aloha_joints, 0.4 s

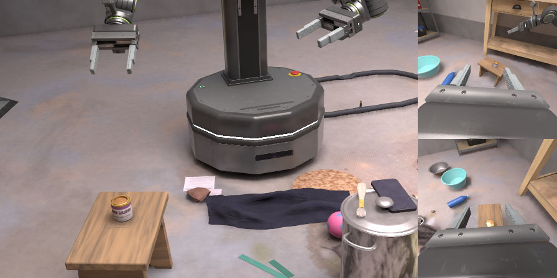R joints 15 41 86 21 -49 22, 642 -521 632, 79 -24 -56, -28 -96 2, 80. L joints 36 1 64 73 -67 -72, 659 -14 651, 30 -92 -26, -95 -31 1, 76. Torso joints 453. Camera 2053 -523 1121, -88 14 -45, 19 98 -7
[0.629, 0.012, 1.123, 1.269, -1.173, -1.265, 0.69, 0.267, 0.721, 1.500, 0.368, -0.848, 0.388, 0.73, 0.453]

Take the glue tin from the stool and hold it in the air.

[0.634, 0.011, 1.117, 1.276, -1.173, -1.288, 0.69, 0.269, 0.726, 1.497, 0.399, -0.846, 0.382, 0.73, 0.453]
